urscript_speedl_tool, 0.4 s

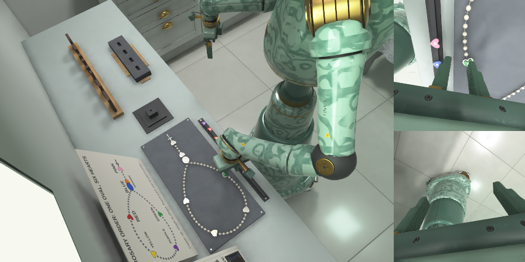R -17 934 973, 0 100 0, 21 0 98, 110. L 32 977 404, 0 100 0, -92 0 -39, 28. Base. Camera 1895, -8 86 50, 100 9 0

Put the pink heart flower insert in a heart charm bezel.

speedl(in_tool([0.000, 0.000, 0.000, 0.00, 0.00, 0.00]), a=5) # right
rq_move(0) # right
speedl(in_tool([0.016, -0.061, -0.001, 0.00, -0.01, 1.62]), a=5) # left
rq_move(190) # left
set_base([0.000, 0.000, 0.000])
